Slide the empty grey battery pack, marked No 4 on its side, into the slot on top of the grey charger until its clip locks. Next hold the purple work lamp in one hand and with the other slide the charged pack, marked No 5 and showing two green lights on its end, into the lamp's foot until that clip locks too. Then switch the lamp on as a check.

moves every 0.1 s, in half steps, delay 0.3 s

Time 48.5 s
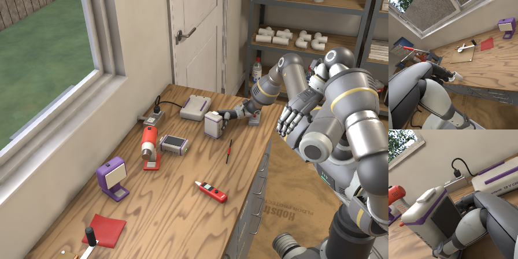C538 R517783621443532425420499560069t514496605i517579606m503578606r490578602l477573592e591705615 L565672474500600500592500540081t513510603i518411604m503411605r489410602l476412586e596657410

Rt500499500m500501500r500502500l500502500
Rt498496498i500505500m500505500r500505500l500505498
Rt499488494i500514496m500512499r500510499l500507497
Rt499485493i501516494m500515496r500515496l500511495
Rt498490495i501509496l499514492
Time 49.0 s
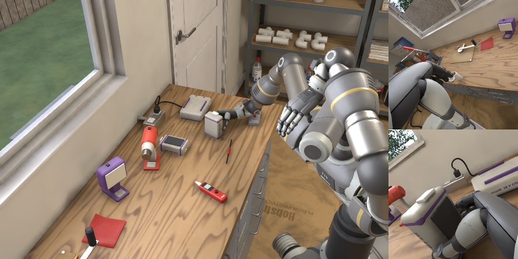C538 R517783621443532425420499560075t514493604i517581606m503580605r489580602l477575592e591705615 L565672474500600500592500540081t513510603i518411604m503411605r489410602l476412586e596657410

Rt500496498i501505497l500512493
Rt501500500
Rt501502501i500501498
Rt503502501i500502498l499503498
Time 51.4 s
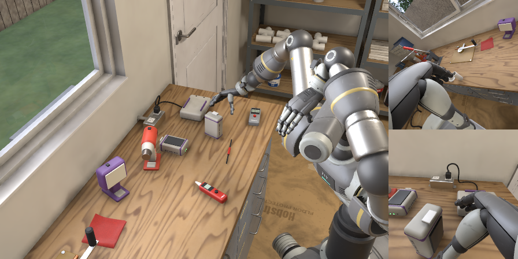C538 R523766628465581454420500560081t512482600i517593602m503597602r489597598l476594581e593673599 L565672474500600500592500540081t513510603i518411604m503411605r489410602l476412586e596657410

R480486473530500477500
R481488475528500477500
R479488478529502479500e497488486
R481492475530500477500e515506507
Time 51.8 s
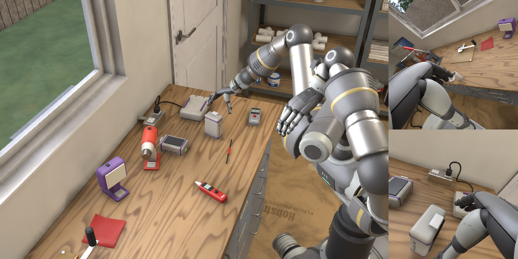C538 R520762624480594473420500560081t512482600i517593602m503597602r489597598l476594581e590664591 L565672474500600500592500540081t513510603i518411604m503411605r489410602l476412586e596657410

R482494474530500477500e510512516
R483500476528500477500e496516518
R481504477528500477500e485522522
R481508477530500477500e473528525
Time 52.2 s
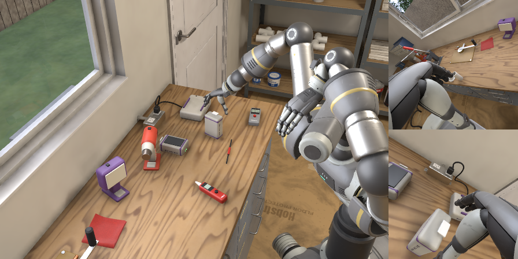C538 R517760620494599492421500561081t512482600i517593602m503597602r489597598l476594581e590662589 L565672474500600500592500540081t513510603i518411604m503411605r489410602l476412586e596657410

R481510477530502477500e465534527
R481510477530502477500e457538528
R481510477530500477500e443530514
R484512478530500477500e430518499
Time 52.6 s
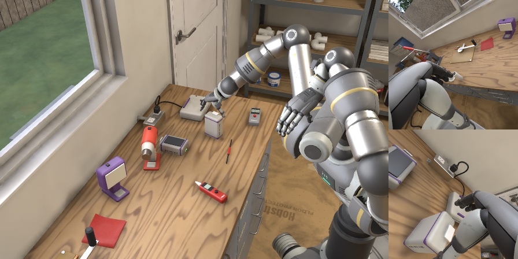C538 R513761615513598517420500561081t512482600i517593602m503597602r489597598l476594581e587666593 L565672474500600500592500540081t513510603i518411604m503411605r489410602l476412586e596657410

R484514480530500477500
R486516484531500479500
R491520486530500477500
R492522490528500477500
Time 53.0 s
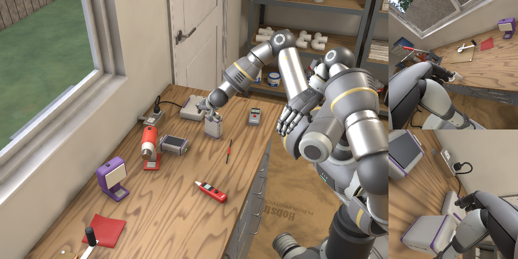C538 R510763610530588537421501561081t512482600i517593602m503597602r489597598l476594581e575672596 L565672475500600500592500540081t513510603i518411604m503411605r489410602l476412586e596657410

R495524493528500477500
R497526497530500477500
R497526499530500477500e431532473
R499526498527500480500e432528465
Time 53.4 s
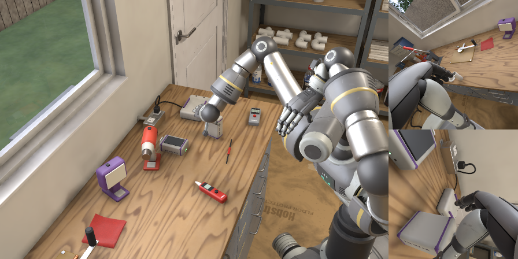C538 R508766608542573553421500561081t512482600i517593602m503597602r489597598l476594581e559678594 L565672474500600500592500540081t513510603i518411604m503411605r489410602l476412586e596657410

R499524498525500481500e439530466
R499520498522500484500e451534475
R500518500518500485500
R499516498515500488500
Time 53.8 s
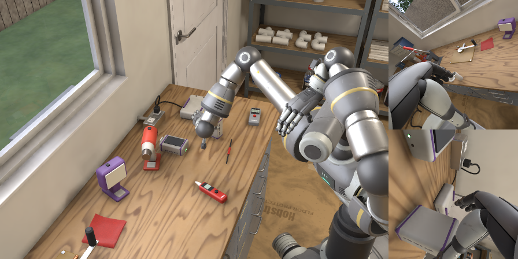C538 R508770608553552567421500562081t512482600i517593602m503597602r489597598l476594581e544685588 L565672475500600500592500540081t513510603i518411604m503411605r489410602l476412586e596657410

R499512498512500492500
R500506500509500495500
hold
hold
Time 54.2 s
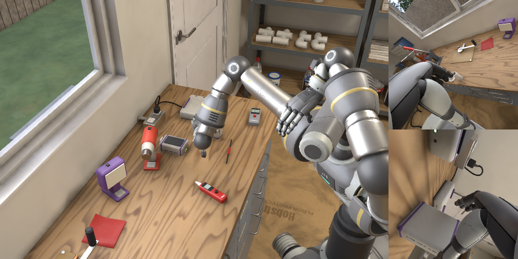C538 R508775608558533574421500562081t512482600i517593602m503597602r489597598l476594581e535691584 L565672474500600500592500540081t513510603i518411604m503411605r489410602l476412586e596657410

hold
R508506512
R517510524499500498500
R523512530
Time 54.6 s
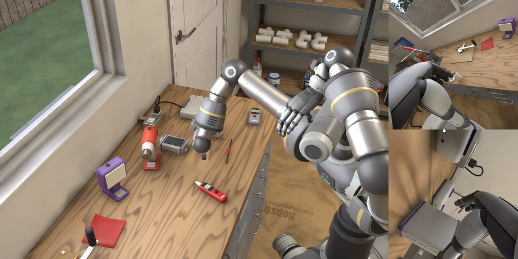C538 R508775608559528576421500562081t512482600i517593602m503597602r489597598l476594581e533693582 L565672474500600500592500540081t513510603i518411604m503411605r489410602l476412586e596657410

R523510530
R520510527
R514508521
R508504512
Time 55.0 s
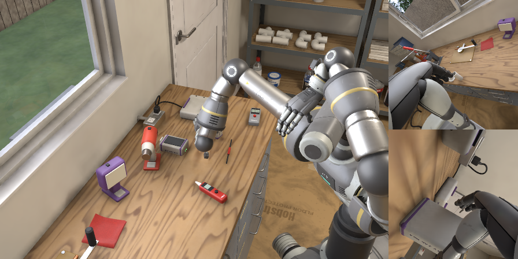C538 R511777612559528575421500562081t512482600i517593602m503597602r489597598l476594581e535693585 L565672475500600500592500540081t513510603i518411604m503411605r489410602l476412586e596657410

hold
hold
hold
Rt500505503i500493503m500496502r500497502l500492505
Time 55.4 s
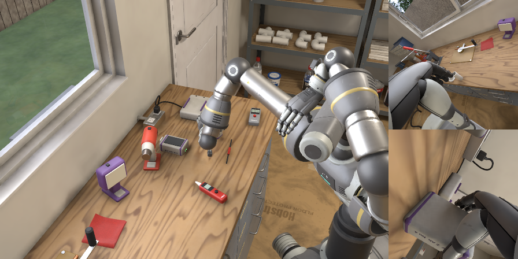C538 R514778616559528575421500562081t512482600i517593602m503597602r489597598l476594581e537694587 L565672474500600500592500540081t513510603i518411604m503411605r489410602l476412586e596657410

Rt500508504i500489503m500493504r500494504l500490507
Rt500511504i501490502m500490503r500491503l500489507
Rt500512503i501502500m500489502r500489502
Rt500501500m500489500r500489501
Ri500503499m500499500r500494500l500499500
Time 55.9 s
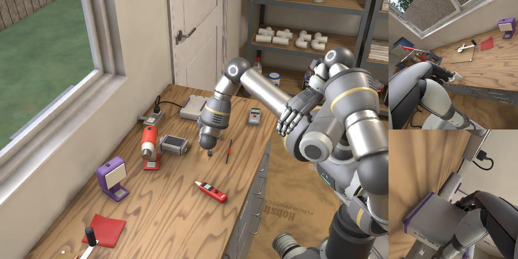C538 R514778616559528575421500562081t512487602i517585606m503592604r489593601l476586587e537694587 L565672474500600500592500540081t513510603i518411604m503411605r489410602l476412586e596657410

Rt500506502i500497501m500502500r500498500
Ri500496501m500502500l501499501
Rr500499500
Rt500508502
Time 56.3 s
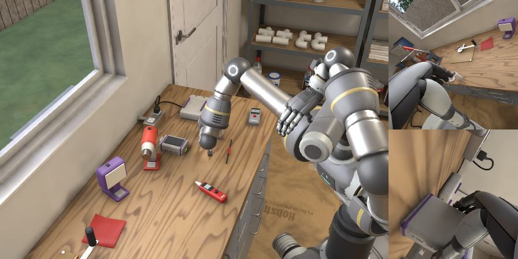C538 R514778616559528575421501562081t513488603i518585605m503583605r489581602l476582589e537694587 L565672474500600500592500540081t513510603i518411604m503411605r489410602l476412586e596657410

Rl500501500
Ri500499500m500499500l500502499
Rt500510502i500496500m500496500r500499500
Rt500511502i500495500m500495500r500496500l500498501
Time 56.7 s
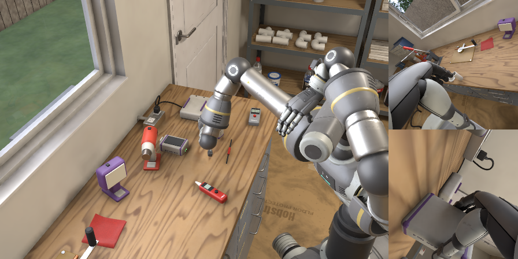C538 R514778616559528575421501562078t512492604i518583606m503583605r489580602l477584588e537694587 L565672474500600500592500540081t513510603i518411604m503411605r489410602l476412586e596657410

Rt500512503i500495500m500495500
Rt500513502i500494500m500496500r500497500
Rt500515502
Rt500517503i500494501
Rt500516502i500493501m500495500r500496500l500497501
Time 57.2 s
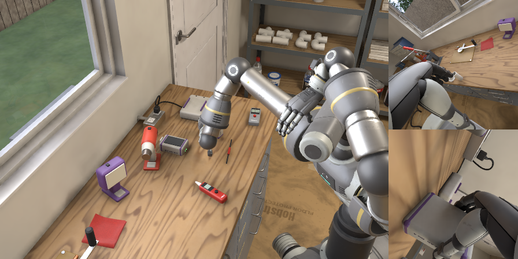C538 R514778616559528575421501562073t512494604i518580606m503580605r489580602l477585587e537693587 L565672475500600500592500540081t513510603i518411604m503411605r489410602l476412586e596657410

Rt500517502i500492501
R500490500t500519502i500491501
R500472500t499520502i500491501m501495500r501496501l501496502
R497448503497500503500t496521502i500490501m501494500r501496501l501496502
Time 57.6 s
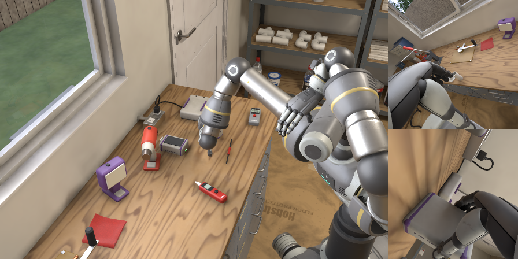C538 R514778616559528575421501562073t513495605i518580606m503580605r489580602l476585588e537693587 L565672474500600500592500540081t513510603i518411604m503411605r489410602l476412586e596657410

R493430505491500505500t495522502i499488501e539430490
R488432508482498510500t494523502i499487501m500493500e551430495
R483454512475496513500e558446507
R479476518469494515500t495526501i500486501m500492500e557466518
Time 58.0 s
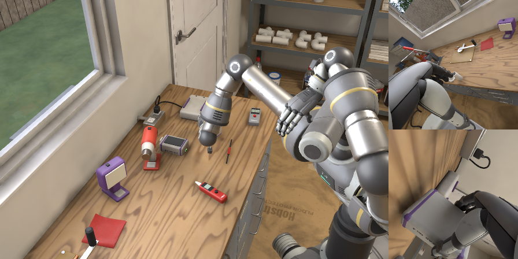C538 R514773617559529575421501562071t515496605i518580606m504580605r490579602l477581590e539688586 L565672475500600500592500540081t513510603i518411604m503411605r489410602l476412586e596657410

R477486519468494518500e554476521
R477490519470494517500t496528501i499484501m500491500
R479492518470494517500t496529500m500490499
R479494518468496518500t496530500i499482500
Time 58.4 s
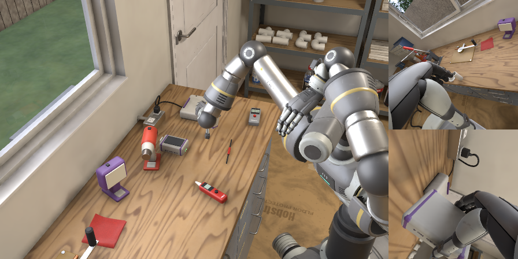C538 R510763619554548570419504559071t514496605i518580606m504580606r490579602l477581589e551676587 L565672474500600500592500540081t513510603i518411604m503411605r489410602l476412586e596657410

R478492521468496518500
R480494520467494516500t496532499i500481500m500489499r501495500
R481494517467494516500
R479494518468496518500t496534499i500480500r501494500
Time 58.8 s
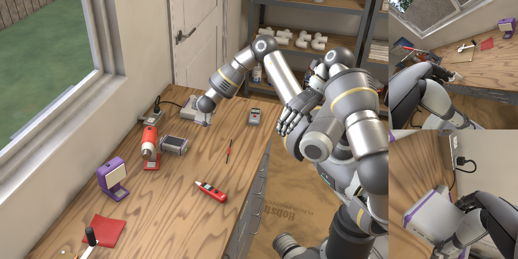C538 R505763623543569558416507555069t514498605i518580606m503580606r490579602l477581589e562674592 L565672474500600500592500540081t513510603i518411604m503411605r489410602l476412586e596657410

R478494521470496517500t497535499i499479500m500488499
R480494520469494515500t497537498i499478500
R480494520467494516500
R480494520468494518500t498539498i499477500m500487499r500493500
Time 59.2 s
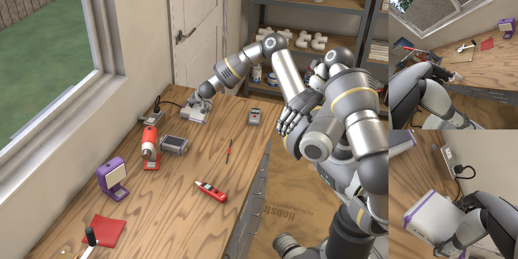C538 R500762627532586540414509549069t513498605i518580605m503580606r490579602l477581589e571675597 L565672475500600500592500540081t513510603i518411604m503411605r489410602l476412586e596657410

R480496520468496518500t498541497i499476500
R480496520468496518500
R480496520468494518500t498543496i500475499m501486498r501492500
R480496522470494517500t499544496i500474499
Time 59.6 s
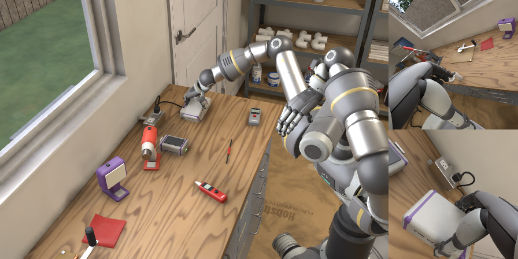C538 R495762630520596519410510543069t512498605i518579606m503580606r490579602l477581589e577681603 L565672475500600500592500540081t513510603i518411604m503411605r489410602l476412586e596657410

R480498522469494515500t499545495
R480502520469496515500t500547495i499473499m500485499
R481506517471496514500
R486514515477496512500
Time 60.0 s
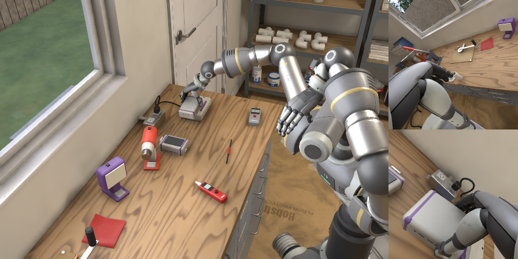C538 R490762634506600496408508538069t512498605i518579606m503579605r490579602l477582589e582692610 L565672475500600500592500540081t513510603i518411604m503411605r489410602l476412586e596657410

R492528513484496510500
R496536512491498505500
R499534509
R501524504
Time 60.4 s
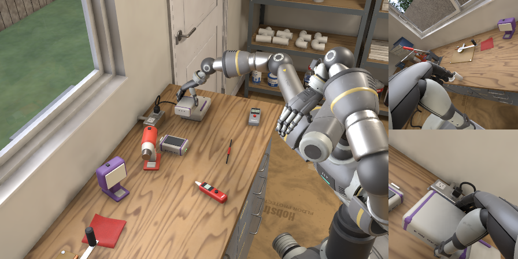C538 R486764638497597475406505533069t512498605i518579606m503579606r490579602l477582589e581705614 L565672475500600500592500540081t513510603i518411604m503411605r489410602l476412586e596657410

hold
hold
hold
R506508511509500497500
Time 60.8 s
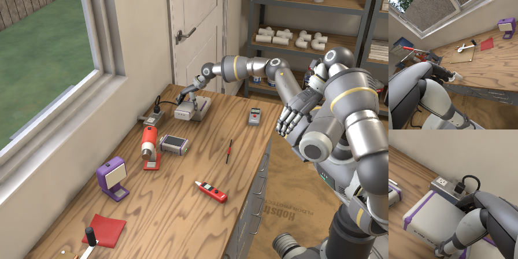C538 R485771639495596471405504532069t512498605i518579606m503579606r490579602l477582589e579710615 L565672475500600500592500540081t513510603i518411604m503411605r489410602l476412586e596657410

R510516522518498496500
R513514531516498497500
R515508537510498499500
R516502539t501547494i500472498m501485498r501491500l499498501
